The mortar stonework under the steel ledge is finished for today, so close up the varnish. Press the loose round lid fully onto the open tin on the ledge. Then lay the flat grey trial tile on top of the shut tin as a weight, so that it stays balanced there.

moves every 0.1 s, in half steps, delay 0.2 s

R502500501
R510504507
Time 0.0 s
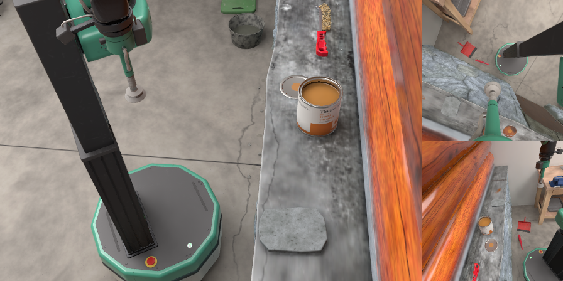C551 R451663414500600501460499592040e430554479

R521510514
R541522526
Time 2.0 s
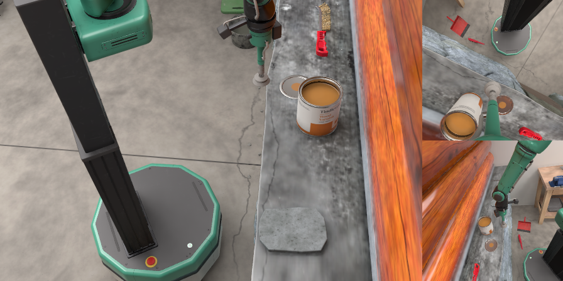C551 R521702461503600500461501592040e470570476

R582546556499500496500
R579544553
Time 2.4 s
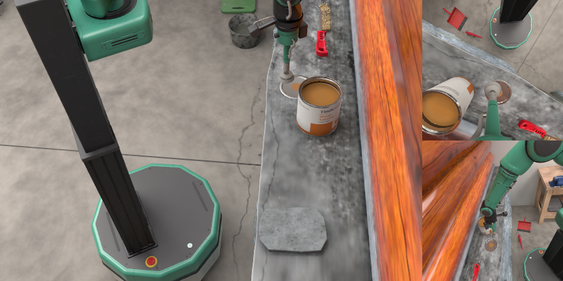C551 R539712473503600499461502592040e484581481

R528536518
R509526505
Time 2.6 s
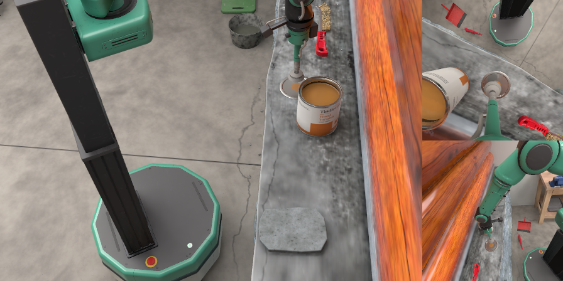C551 R546716478503600499461502592040e489587483

R500512500
hold
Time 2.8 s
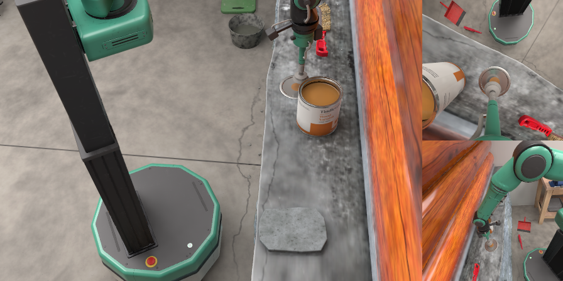C551 R548719480503600499461502592040e492591485

hold
hold
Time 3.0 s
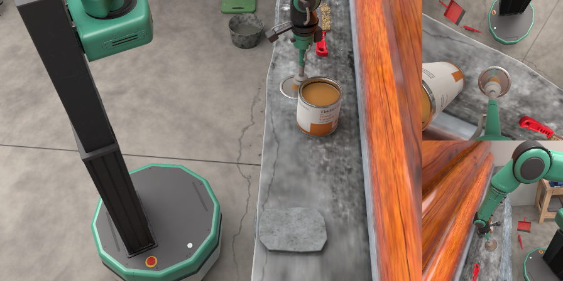C551 R548721480504600499461502592040e493593485

R498498499
hold
R496496499
hold
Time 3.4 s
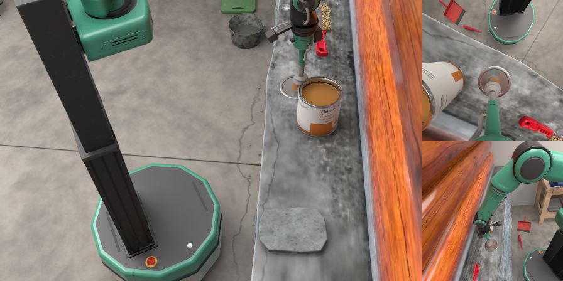C551 R548721480504600499461502592040e493593485

hold
R497502497500500500460
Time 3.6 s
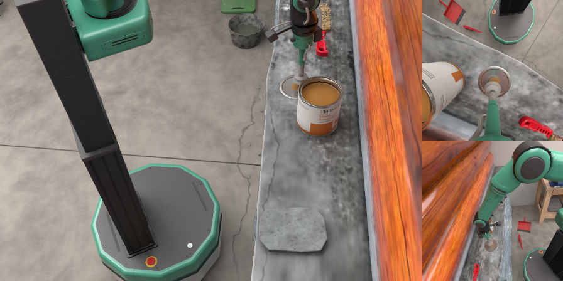C551 R548721480504600499461502592040e493592485

R497516497
R497532497
R499536498
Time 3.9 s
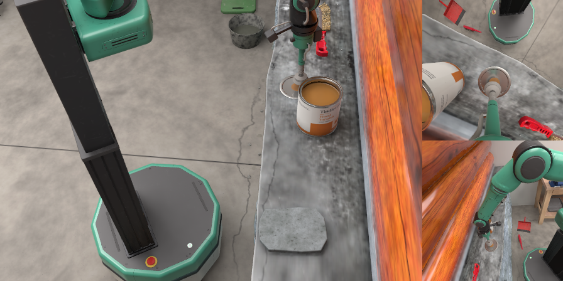C551 R548721480504600499461502592040e493592485

R501528498
R498516499
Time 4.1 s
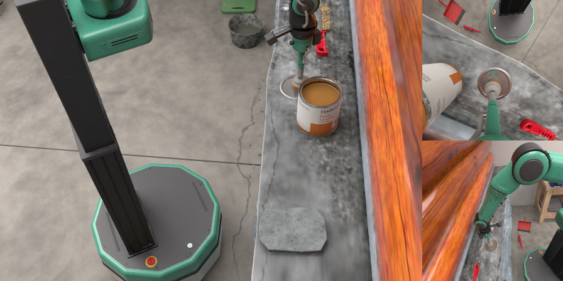C551 R548723480504600499461502592000e494595484

R498502499
R498492499
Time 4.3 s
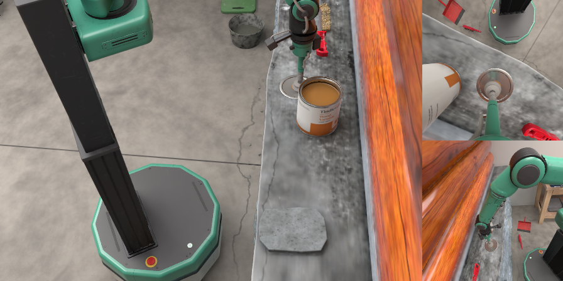C551 R548727479504600499461502592000e495597484

R502478499
R504454499
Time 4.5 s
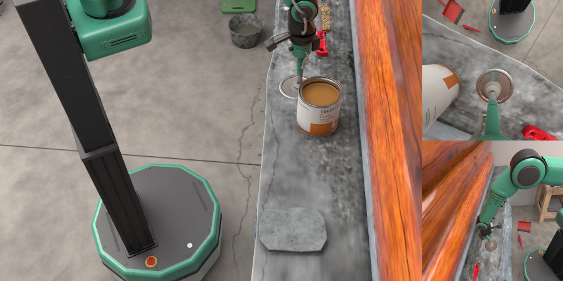C551 R548728479504600499461502592000e496598484

R502434499
R501412498
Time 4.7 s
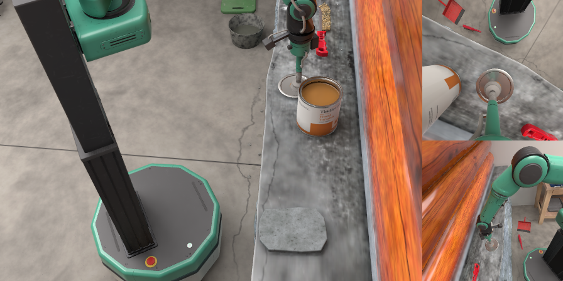C551 R547725479505600499461503592000e495596484

R497400495
R502396484
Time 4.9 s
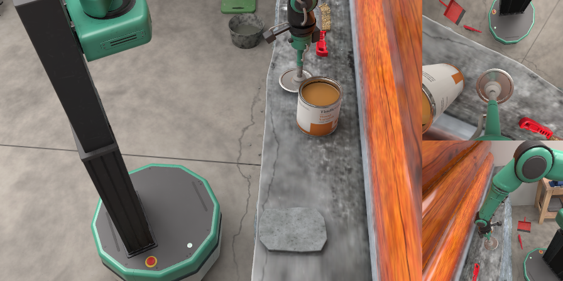C551 R547719479505600499461503592000e492591484

R507404469
R514418444
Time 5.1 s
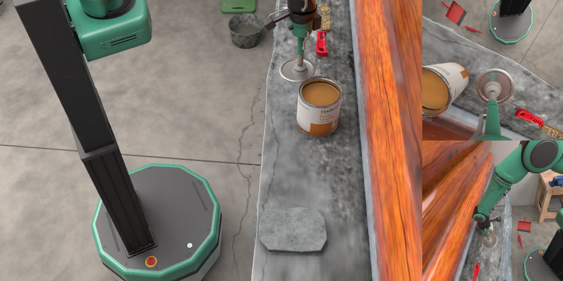C551 R547711479505600499461503592000e487584485

R519442422
R526466406
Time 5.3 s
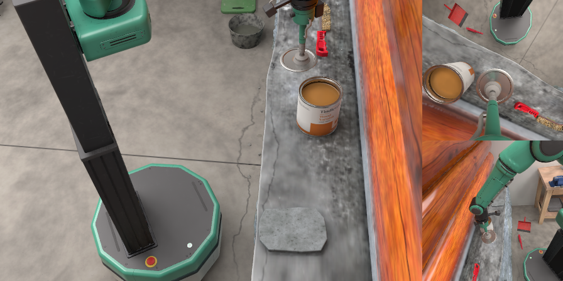C551 R547697476505600499461503592000e483579484

R528492400499500502500
R529506404
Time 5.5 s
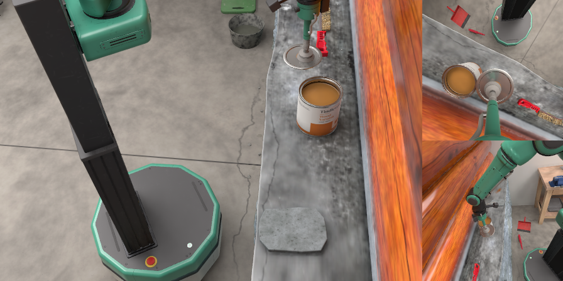C551 R549691469505600500461502592000e482578480

R524514420
R517518445
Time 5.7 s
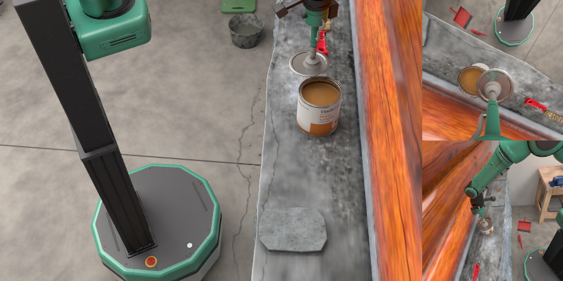C551 R551689458504600500461502592000e483580475

R511520468
R506514485
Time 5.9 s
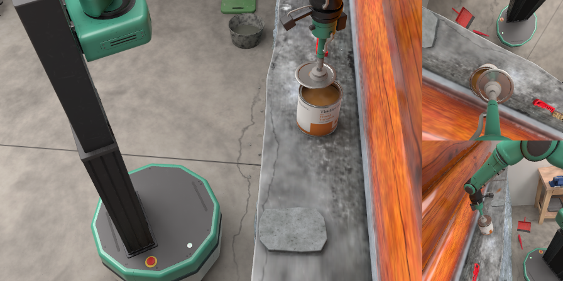C551 R554690450504600500461501592000e485584471

hold
hold
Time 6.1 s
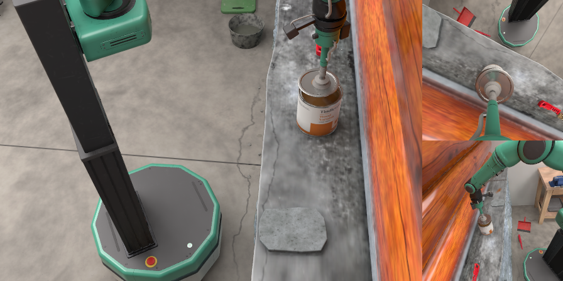C551 R555692446504600500461502592000e487586469

hold
hold
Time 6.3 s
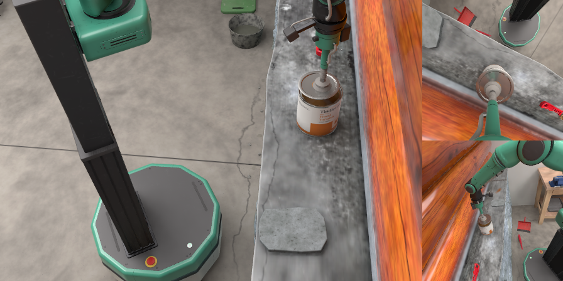C551 R555693445504600500461502592000e487587469

hold
R508504500
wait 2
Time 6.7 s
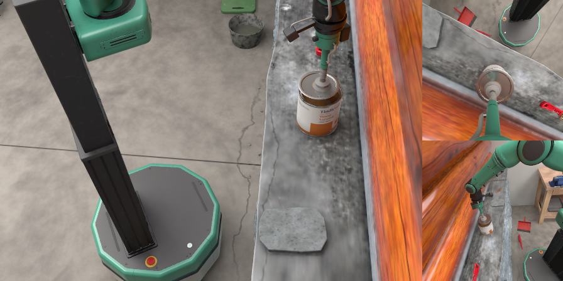C551 R555693445504600499461502592000e487587469

hold
hold
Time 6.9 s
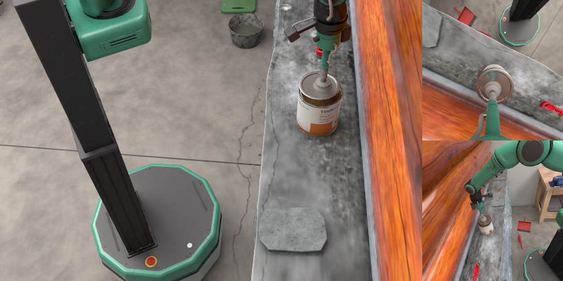C551 R555693446504600500461502592000e487587469

R509510498
R511518499
R510522501
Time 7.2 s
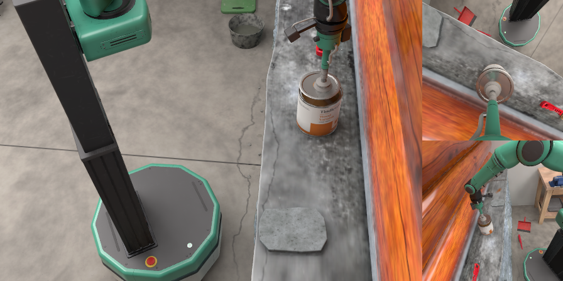C551 R555693446504600499461502592000e487587469

R506520500
R504518499
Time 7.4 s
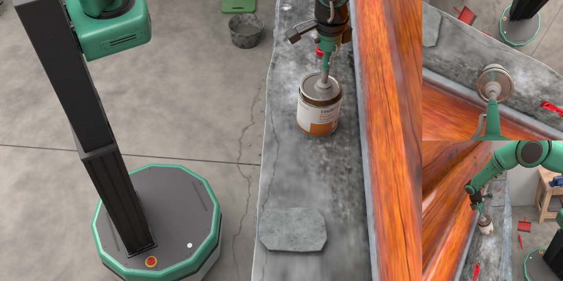C551 R556694446504600500461502592000e488589469

R502520499
R502522499
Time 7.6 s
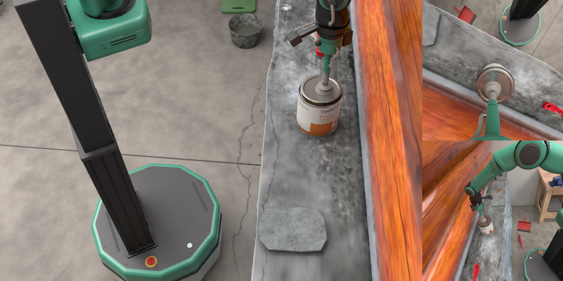C551 R557697446504600499461502592000e489590469

R504530499
R504536499
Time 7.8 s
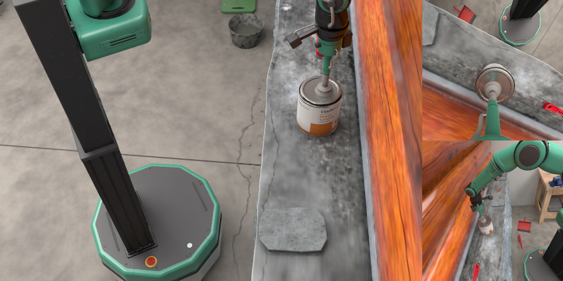C551 R557698446504600500461502592000e489591468

R504542499
hold
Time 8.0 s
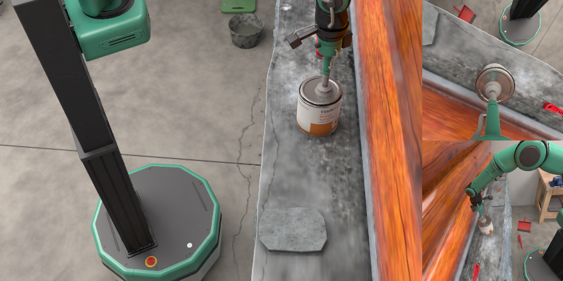C551 R557698446504600500461502592000e490591468

R505538497
R505528497
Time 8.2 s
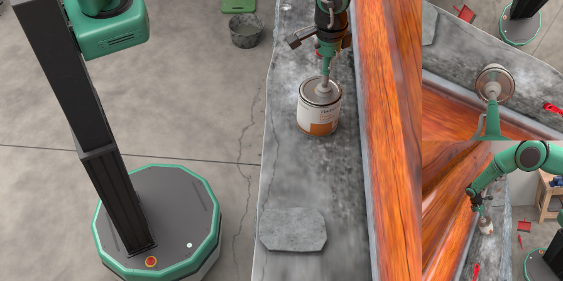C551 R557698446504600500461502592000e490592468

R504518499
R502508499
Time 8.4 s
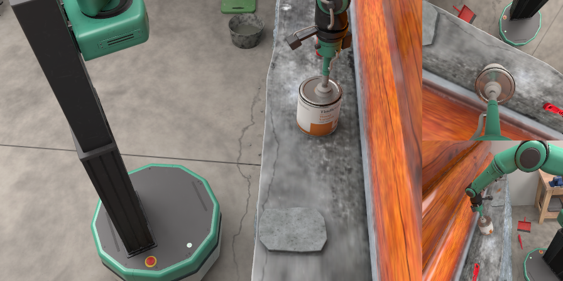C551 R557699446504600500461502592000e491593468

R502502499
R502500499
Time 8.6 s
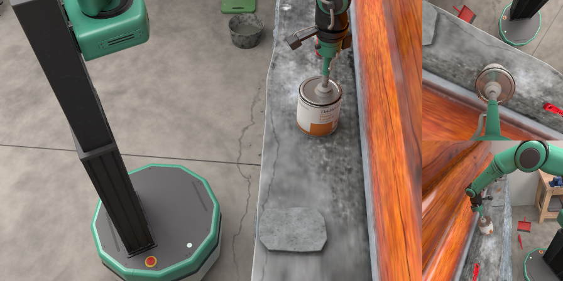C551 R557699446504600500461502592000e490592468

hold
hold
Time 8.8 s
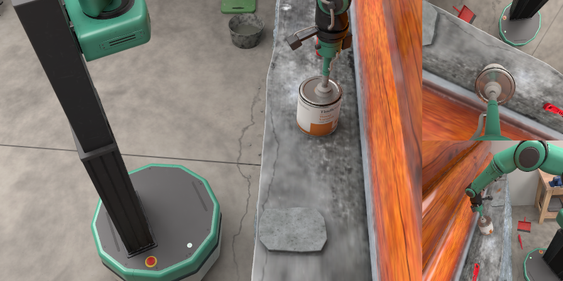C551 R557699446504600500461502592000e490592468

hold
R505504497500500500530
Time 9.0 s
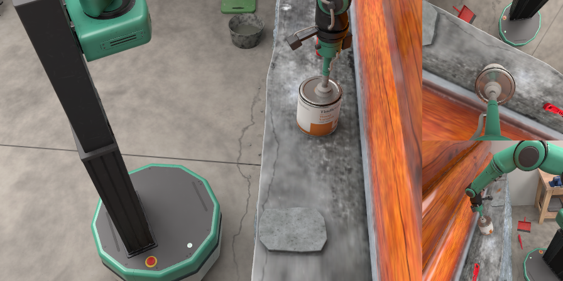C551 R557699446504600500461502592000e490591468

hold
hold
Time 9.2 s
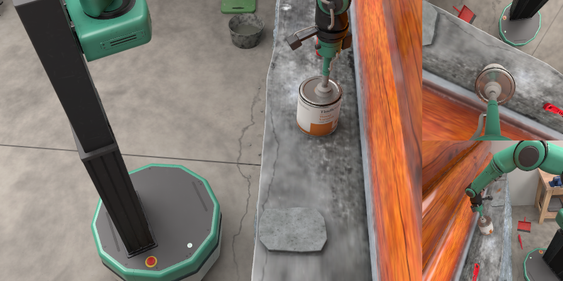C551 R557699446504600500461502592000e490591468

hold
R500500500
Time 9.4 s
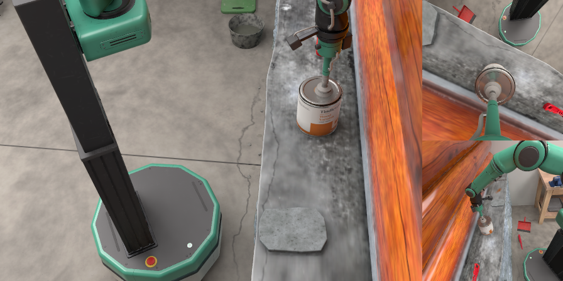C551 R557699446504600500461502592040e490591468

R496486499
R491474493499500498500
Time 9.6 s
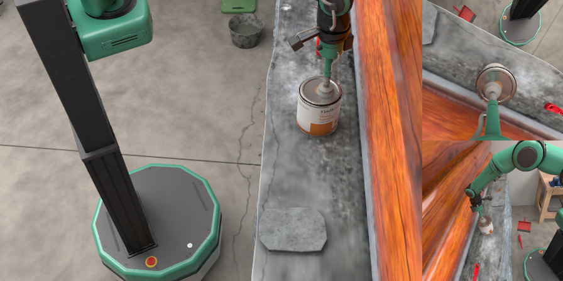C551 R558699445504600500461502592040e490591468

R483468470
R474472445498500499500
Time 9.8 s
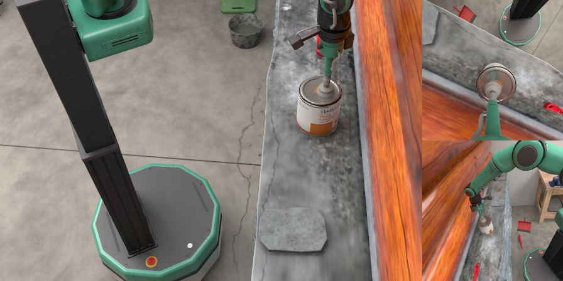C551 R557698445504600500461502592040e489590468

R468484421498500499500
R464494407497500497500
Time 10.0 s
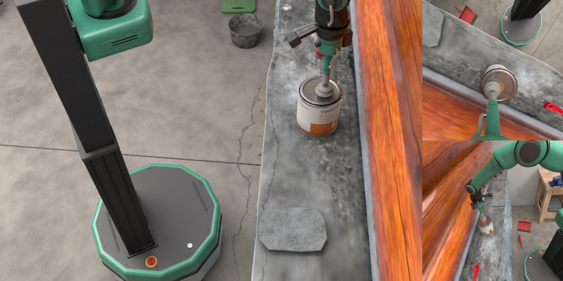C551 R556694441505600499461503592040e487588468

R461504402
R459512401496500499500
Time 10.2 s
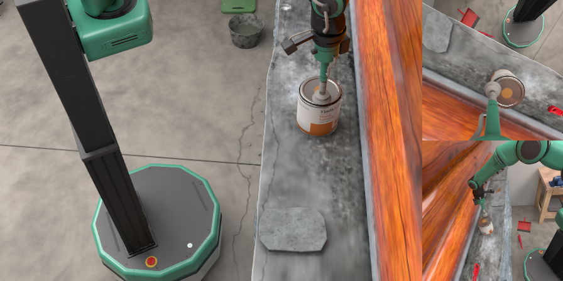C551 R552693433505600498461504592040e485587464

R461520402496500499500
R462524404
